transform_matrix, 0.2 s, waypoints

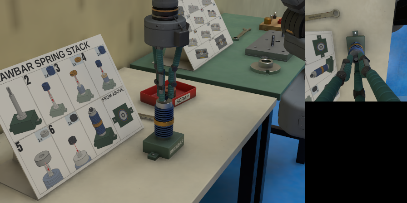R 441 199 163, 0 0 -100, -78 -62 0, 18. Camera -71 1151 631, 45 -79 -41, -87 -50 0
matrix: 0.623 -0.782 0.001 0.441 -0.782 -0.623 0.002 0.199 -0.001 -0.002 -1.000 0.163; gripper: 0.018

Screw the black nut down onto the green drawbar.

matrix: 0.158 -0.988 0.002 0.440 -0.988 -0.158 0.001 0.200 -0.001 -0.002 -1.000 0.163; gripper: 0.000
